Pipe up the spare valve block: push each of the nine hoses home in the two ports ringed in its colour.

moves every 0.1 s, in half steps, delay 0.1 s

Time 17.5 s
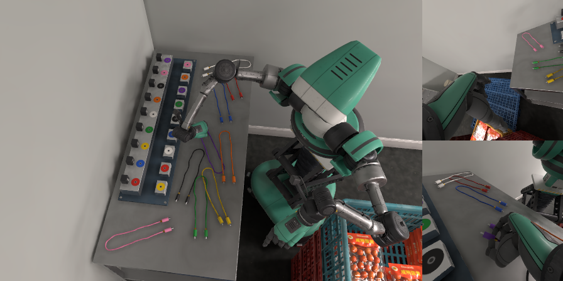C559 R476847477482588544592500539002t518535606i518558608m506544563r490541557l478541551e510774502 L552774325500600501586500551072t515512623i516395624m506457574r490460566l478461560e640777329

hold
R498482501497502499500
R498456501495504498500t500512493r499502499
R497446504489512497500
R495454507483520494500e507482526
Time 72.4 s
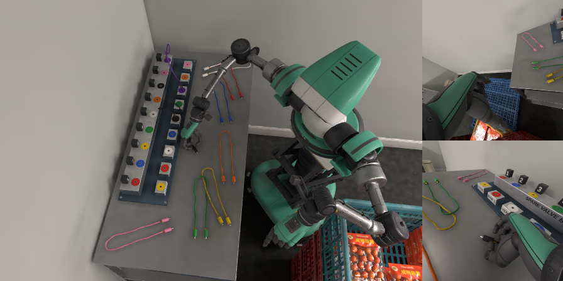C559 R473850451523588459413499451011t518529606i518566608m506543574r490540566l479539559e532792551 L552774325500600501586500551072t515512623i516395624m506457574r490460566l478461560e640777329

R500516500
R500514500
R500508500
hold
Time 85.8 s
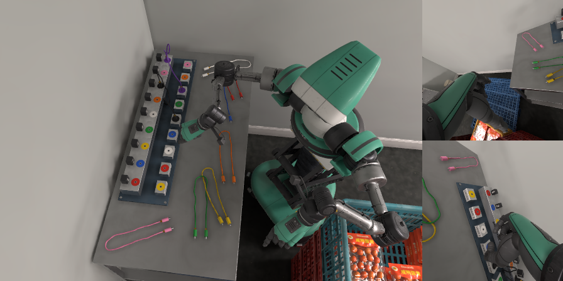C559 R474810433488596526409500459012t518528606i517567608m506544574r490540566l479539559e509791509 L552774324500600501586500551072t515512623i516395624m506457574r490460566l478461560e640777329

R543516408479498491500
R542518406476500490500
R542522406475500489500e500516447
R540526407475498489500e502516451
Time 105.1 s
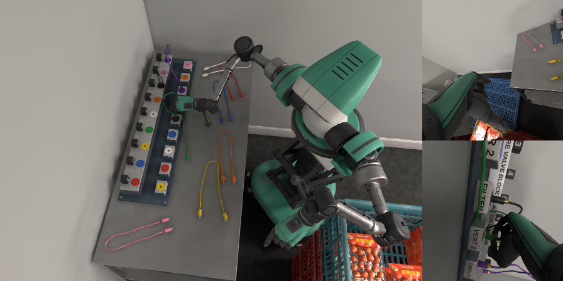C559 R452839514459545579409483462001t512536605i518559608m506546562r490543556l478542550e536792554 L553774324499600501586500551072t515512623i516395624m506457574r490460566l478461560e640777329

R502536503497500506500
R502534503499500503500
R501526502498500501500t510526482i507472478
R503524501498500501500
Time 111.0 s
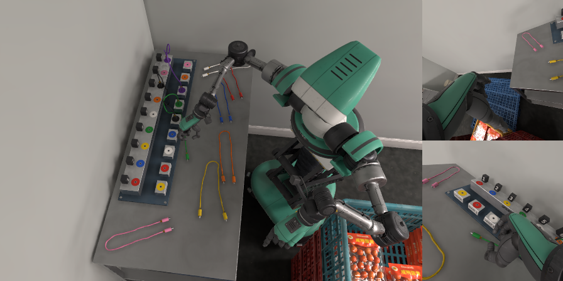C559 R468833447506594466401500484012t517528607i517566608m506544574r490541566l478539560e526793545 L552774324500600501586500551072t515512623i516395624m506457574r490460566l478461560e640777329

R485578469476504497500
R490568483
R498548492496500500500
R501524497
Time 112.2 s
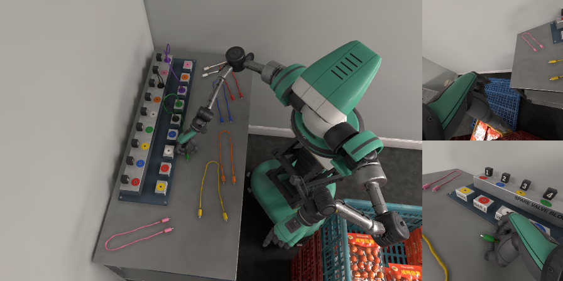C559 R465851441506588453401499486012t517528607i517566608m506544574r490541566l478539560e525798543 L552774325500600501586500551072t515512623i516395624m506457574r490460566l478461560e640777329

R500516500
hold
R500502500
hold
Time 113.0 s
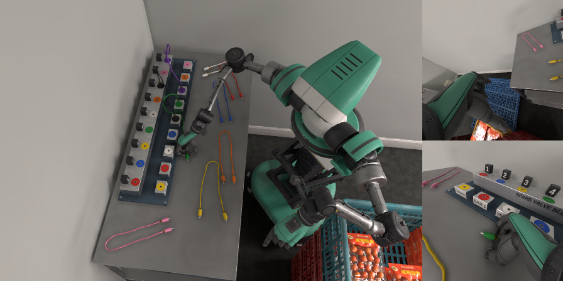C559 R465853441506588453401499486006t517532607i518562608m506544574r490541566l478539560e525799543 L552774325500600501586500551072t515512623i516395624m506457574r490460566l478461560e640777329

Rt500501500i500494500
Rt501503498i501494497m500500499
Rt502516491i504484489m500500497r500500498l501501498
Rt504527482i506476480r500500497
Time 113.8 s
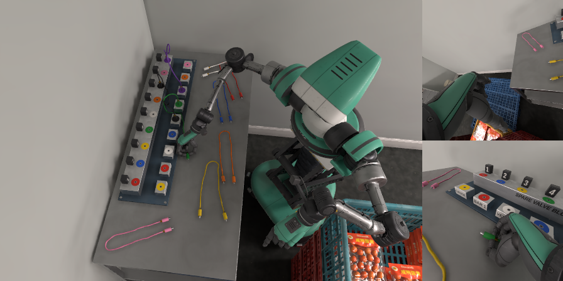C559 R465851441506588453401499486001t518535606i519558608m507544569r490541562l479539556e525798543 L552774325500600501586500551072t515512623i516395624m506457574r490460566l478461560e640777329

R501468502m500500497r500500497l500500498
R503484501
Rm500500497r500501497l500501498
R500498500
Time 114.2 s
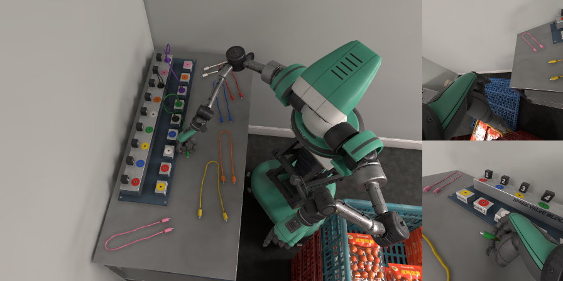C559 R465847441506588453401499486001t518535606i519558608m507544567r490540559l479539554e526797544 L552774325500600501586500551072t515512623i516395624m506457574r490460566l478461560e640777329

Rm500500497r500501498l500501498
hold
Rm500501498r500501498l500501499
hold
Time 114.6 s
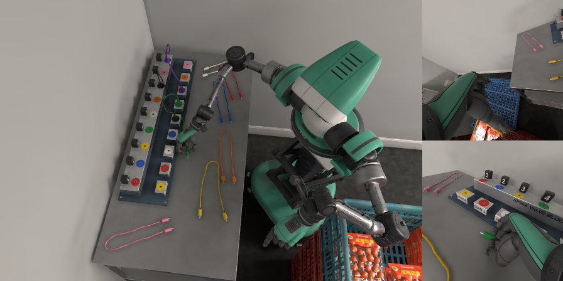C559 R465847441506588453401499486001t518535606i519558608m507544563r490542557l478541552e526797544 L552774325500600501586500551072t515512623i516395624m506457574r490460566l478461560e640777329

R501484502501500502500 L489502509500502500500t500495501i500505501
R505458504504498503500 L467506523499508498500t500489501i500511501
R508442507511496508500 L447510536496518497500t500489501i500512501
R509446509521492513500 L434514546495528498500t500489500i499513496
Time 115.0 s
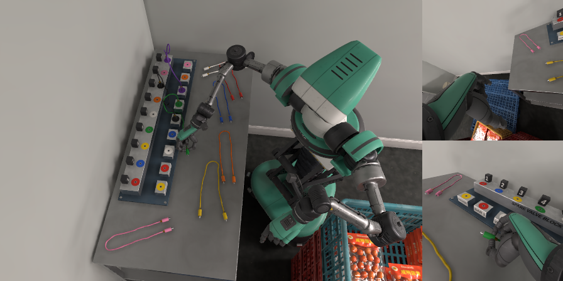C559 R466840442504590457401497484001t518535606i519558608m507545563r490542556l478541551e526795545 L546775329501600500589499545057t515503624i516405625m506457574r490460566l478461560e635776329

R508454510528488517500 L426518552493532499500t500490495i499513488
R505462509530486518500 L422520557493534499500t500488488i501513483
R500466512531486519500e490486490 L420522562493534499500t500488483i501510486
R496466514531488519500 L421526564493534499500t501491486i502510493e435500515
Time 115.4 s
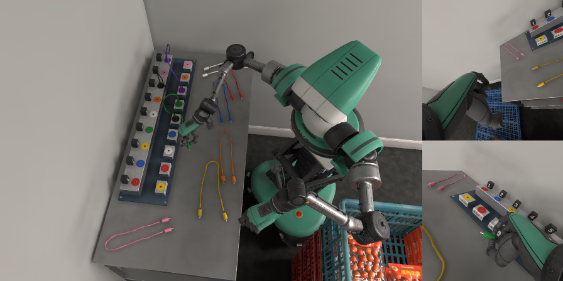C559 R467831445495597477404488474001t518536606i519558608m507545563r490542556l478541551e525793543 L529779340501600494597500522034t516488614i516422609m506457574r490460566l478461560e621777331

R491468516531488519500 L424528565493532499500t501489492i501510498e439500518
R487468518530488518500 L426528564494530501500t501489497i501510500e443500520
R481472520530488518500 L427532566494530501500t501489499i500505500
R475474521531488519500 L429534567494530501500t500496500i500500501
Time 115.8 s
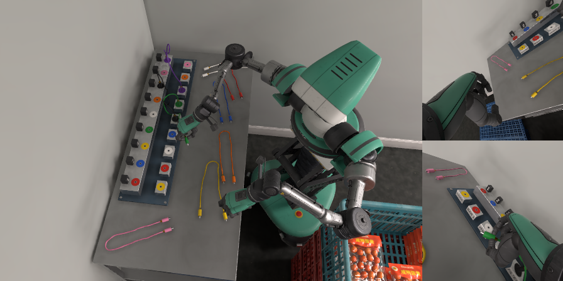C559 R463824451480598501410482461001t518536606i519558608m507545563r490542556l478541551e523791541 L511787356500599489600500496015t517474606i517433608m506457574r490460566l478461560e608777336

R469478522531486519500 L432538567494532501500t500497498i501506497m500500499r500500498l501500499
R464478522530486518500 L433538569494534501500t499506500i500502500m500500501r501500500l501500500
R459480525530488518500 L438542569493534504500t500500501
R455482525531488519500 L442542569493534504500t501496500i501503500m500499500r500500501e457514530
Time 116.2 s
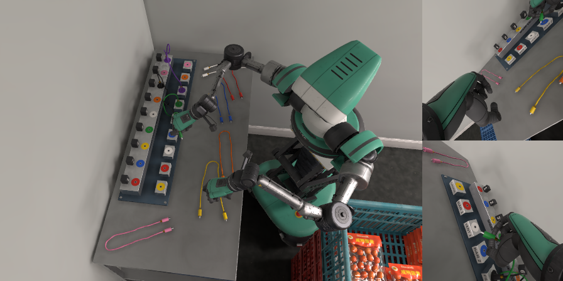C559 R455820456468593518416481450001t518536606i519558608m507545563r490542556l478541551e521790539 L498794368496599485597500475016t516476606i518435607m506457574r491460566l479461560e595780343

R450486525531488519500 L449542565493534504500t502483494i503514493m500500497r499500497l500500498e457512530
R446488526531488519500 L456540561493536504500t501498500i500499500m500499500r499500500l499500500e464516529
R443492525531488519500 L464540554494536506500t500502501m500500501l500500501
R443494525530486520500 L471534546494536506500i498491504l500500501
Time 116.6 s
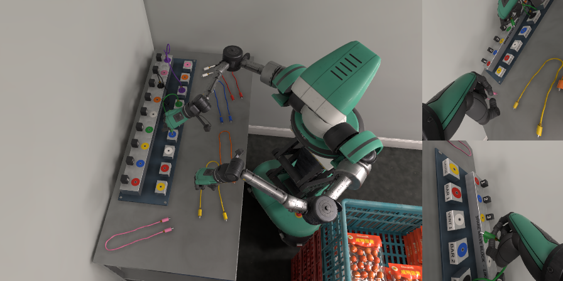C559 R443817462454581535423483438001t518536606i519558608m507545563r490542556l478541551e520790537 L487803381489598481587500451007t518469605i518438606m506456574r490460566l478461559e587783350

R443500525530486520500 L479532537496532505500
R440504524531488519500 L485524531496526505500
R441508521531488519500 L491516521497516504500
R446512518530486520500
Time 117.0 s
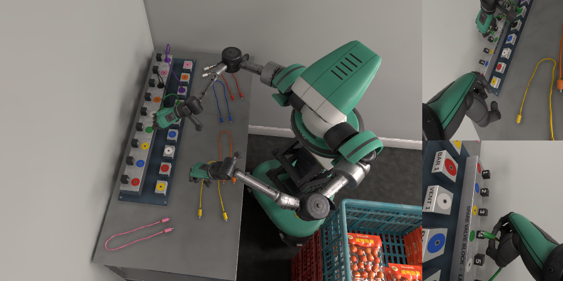C559 R428818468438562548432489427001t518536606i519558608m507545563r490542556l478541551e519791535 L483809388483597481576501435011t518472606i518435608m506456574r490460566l478461560e583786353

R449522519529486518500
R451532518528488517500
R459538513521492513500
R474538507511496508500 L500500500
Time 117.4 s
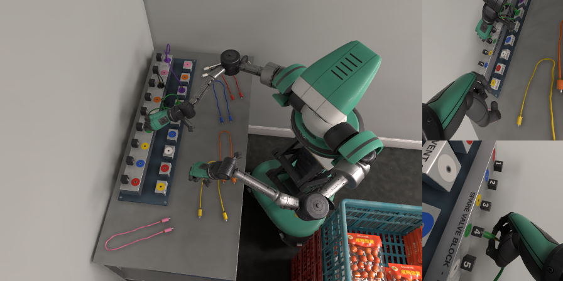C559 R418824472429546553439496421001t518536606i519558608m507545563r490542556l478541551e518794533 L484809388483597481576501435011t518472606i518435608m506456574r490460566l478461560e583787353

R489528504e498502497
R498512501501498502500
hold
hold
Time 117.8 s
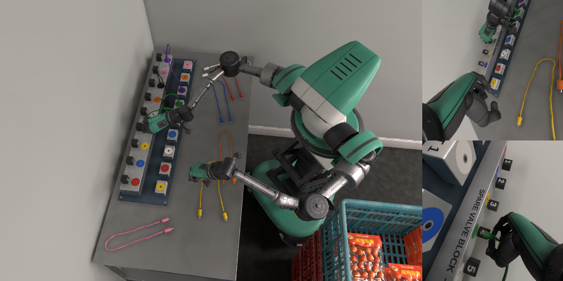C559 R417827472428545553439496420001t518536606i519558608m507545563r490542556l478541551e517794533 L484809388483597481576501435011t518472606i518435608m506456574r490460566l478461560e583787353

hold
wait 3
R495506503501500497500
R490514506502500495500
R493516504503500496500
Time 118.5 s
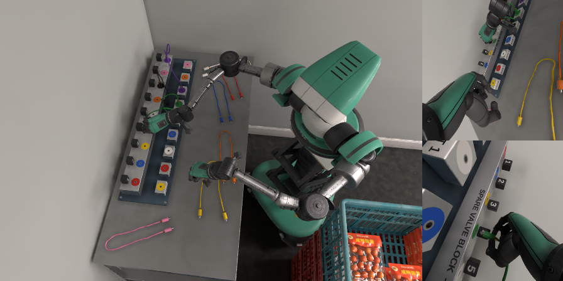C559 R416828472428545553439497421001t518536606i519558608m507545563r490542556l478541551e517794532 L484809388483597481576501435011t518472606i518435608m506456574r490460566l478461560e583787353

R498512501
R500508500
R501508502
R502508499
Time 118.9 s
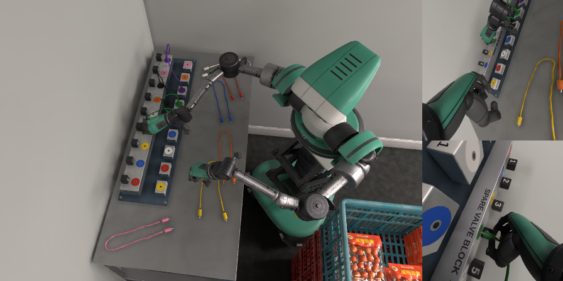C559 R416830473429546553439498420001t518536606i519558608m507545563r490542556l478541551e517795532 L484809388483597481576501435011t518472606i518435608m506456574r490460566l478461560e583787353

R503508498498500501500
R505510497
R505512497497500502500
R505512497497500502500
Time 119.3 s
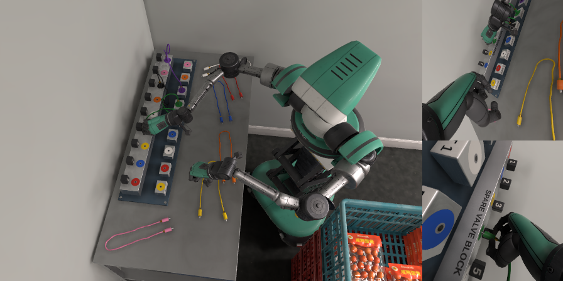C559 R416831472428545553439497421001t518536606i518558608m507545563r490542556l478541551e517796532 L484809388483597481576501435011t518472606i518435608m506456574r490460566l478461560e583787353

R507514496497500502500
hold
hold
hold
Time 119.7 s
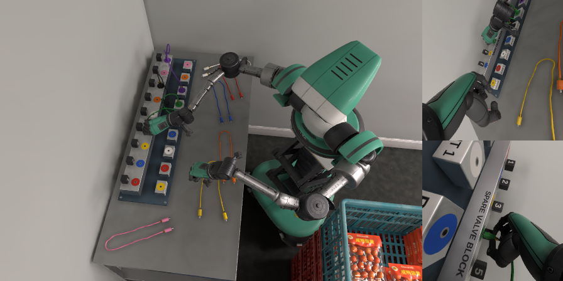C559 R417831472428545552439494421001t517536606i518558608m507545563r490542556l478541551e518796532 L484809388483597481576501435011t518472606i518435608m506456574r490460566l478461560e583787353

R503518498495500503500
R505524497490500506500
R506530499490498506500
R504534500491498505500t506525481i507472477r499501500l500501499
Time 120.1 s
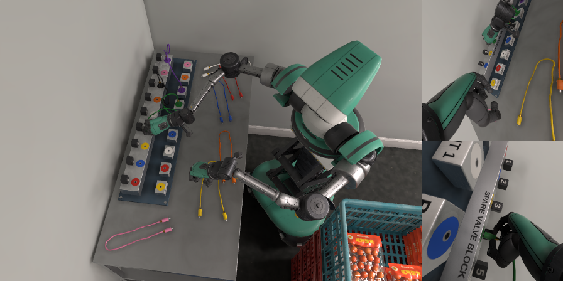C559 R418832472426545550439487421001t515536606i518559608m507545563r490542556l478541551e518797533 L484809388482597481576501435011t518472606i518435608m506456574r490460566l478461560e583787353

R501538502491500505500
R498536501493500504500
R501534502494500501500
R501532502496500500500
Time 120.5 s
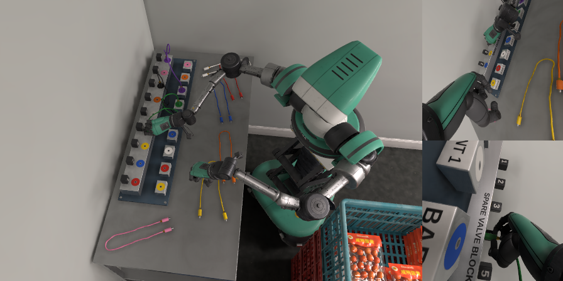C559 R418834472423544547440479422000t512537605i518560608m507545563r490543556l478542551e519799534 L484809388482597481576501435011t518472606i518435608m506456574r490460566l478461560e583787353

R501532502497500499500
R501528502
R500518500508498493500
R501508497517498486500
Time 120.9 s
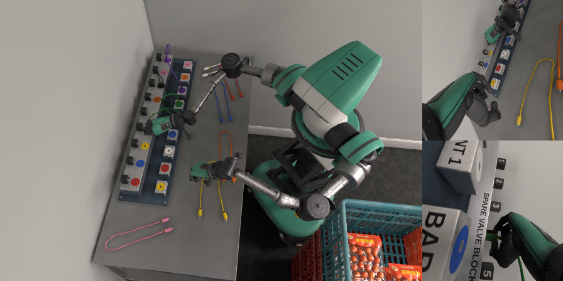C559 R418834472423544546440477423000t512538605i518560608m507545563r490543556l478542551e519799534 L484809388482597481576501435011t518472606i518435608m506456574r490460566l478461560e583787353

R501500497519500485500
R503496496514500488500i507472478
R503496496508498493500
hold
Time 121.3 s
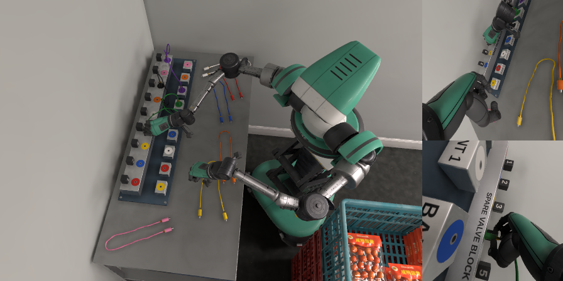C559 R417833472427546551439491421000t515537606i518559608m507545563r490543556l478542551e518797533 L483809388483597481576501435011t518472606i518435608m506456574r490460566l478461560e583787353

hold
R503498498500500500500
Rt504520486i505477485
Rt501507496i501491496
Rt500499500i500500501
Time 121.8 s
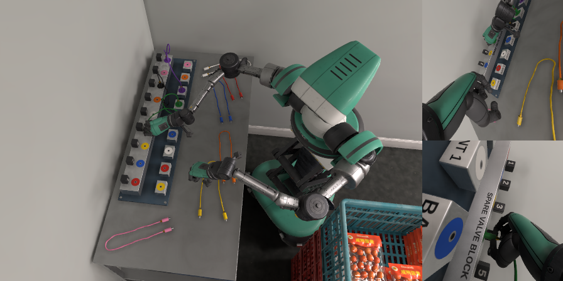C559 R418833471427546551440492421001t515536606i518559608m507545563r490543556l478542551e518797533 L483809388483597481576501435011t518472606i518435608m506456574r490460566l478461560e583787353

Rt500499500i500501500
Rt500499499i500502499
Rt500498499i500502499
Rt500494501i499505499m500499502r500499501l500499501
Rt501493501i499506499m500499506r500500503l501497503
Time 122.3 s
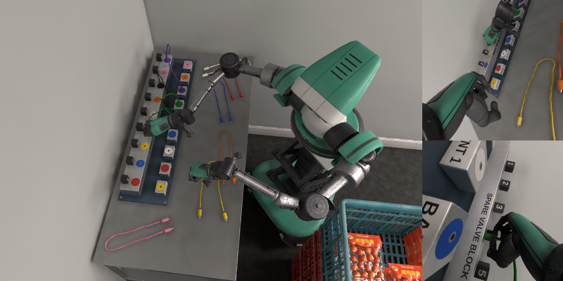C559 R418833471427546551440492421006t515532606i518563608m507545563r490543556l478542551e518797533 L484809388483597481576501435011t518472606i518435608m506456574r490460566l478461560e583787353

Rt502496501i500503500m500498507r500498506l501498505
Rm500499507r500499504l501499503
Ri500499500m500500506r501497504l501499506
Rt501500500r500498504
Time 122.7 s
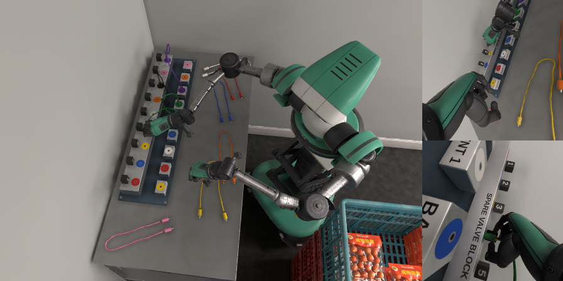C559 R418833471427546551440492421011t517528607i518566608m507543571r490541562l479539556e518797533 L484809388483597481576501435011t518472606i518435608m506456574r490460566l478461560e583787353

R505498497
R524484485r500500502
R544470471r500501501
R566462459496502497500r500501501e498484501
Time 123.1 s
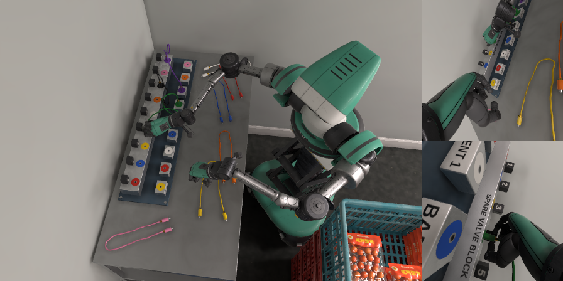C559 R422830468427546551440492421011t517528607i517566608m507543574r490540565l479539559e518796533 L483809388483597481576501435011t518472606i518435608m506456574r490460566l478461560e583787353

R580462451493506495500
R580468451483510489500
R577474453475514484500
R575480454471518482500
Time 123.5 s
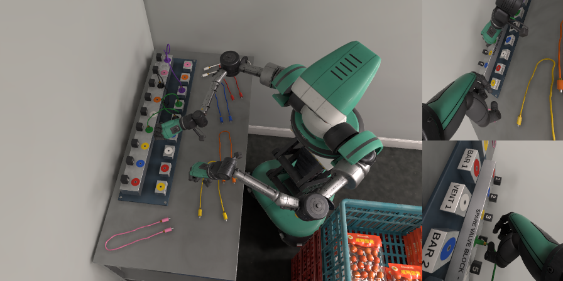C559 R437824459432554549435488425012t517528607i517566608m507543574r490540566l479539559e517794532 L484809388483597481576501435011t518472606i518435608m506456574r490460566l478461560e583787353

R577484453471518482500
R580488454471516482500
R580490454470516480500
R581494453469518481500e488498470
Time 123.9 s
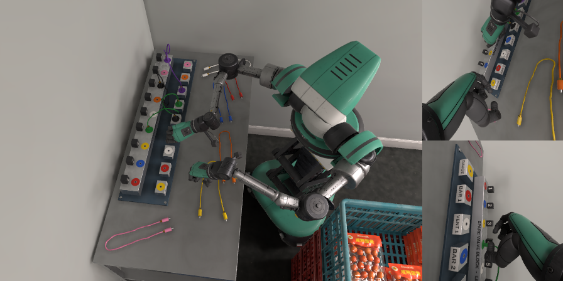C559 R456822448448575542424482438012t517528607i517566608m507543574r490540566l479539559e515795527 L484809388483597481576501435011t518472606i518435608m506456574r490460566l478461560e583787353

R583498452470518482500
R584500453471516482500
R582508454471516482500
R580510454471516482500
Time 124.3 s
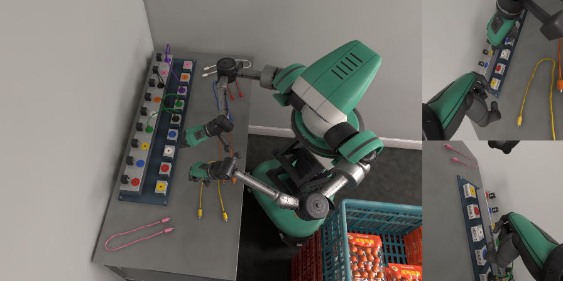C559 R473822439461587530416480450012t517528607i517566608m507543574r490540566l479539559e513796520 L484809388483597481576501435011t518472606i518435608m506456574r490460566l478461560e583786353

R580512455471516482500e490514462
R580516458471516482500e492516465
R575518458471516482500e495522466
R572522460470516480500e499528469
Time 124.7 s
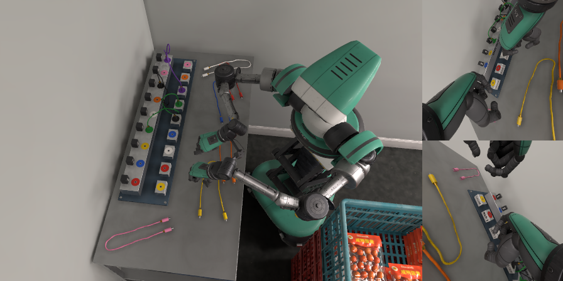C559 R492826427478597512407483467012t517528607i517566608m507543574r490540566l479539559e511800513 L484809388483597481576501435011t518472606i518435608m506456574r490460566l478461560e583787353

R569526464470516480500e501530472
R566530466470516482500
R560532469470518482500
R555536472471516482500
